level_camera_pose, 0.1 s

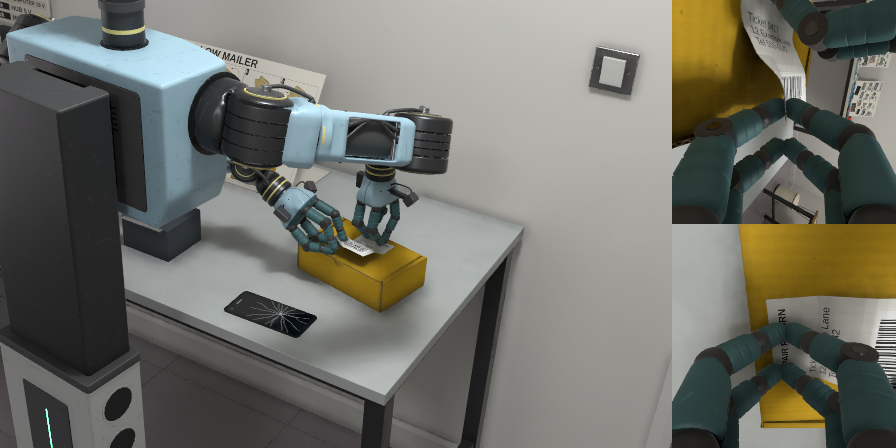R 121 904 1541, 0 100 0, -67 1 -74, 0, tips 19 -5 130, 19 7 130, -19 4 129, -19 -8 129. L 39 884 1473, 77 50 -39, 44 -87 -23, 0, tips 19 7 130, 19 -5 131, -19 -6 131, -19 6 131. Base. Camera 986, 2 50 87, 100 -5 0
R530726635500600500433501426000t500500500i500500500m500500500r500500500 L510721618577550461544413477000t500500500i500500500m500500500r500500500 B500500500

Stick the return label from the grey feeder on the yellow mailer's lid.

R530728635500600500433500426000t500528480i500460465m500462467r500539469 Lt500493497i500511495m500513494r500487493
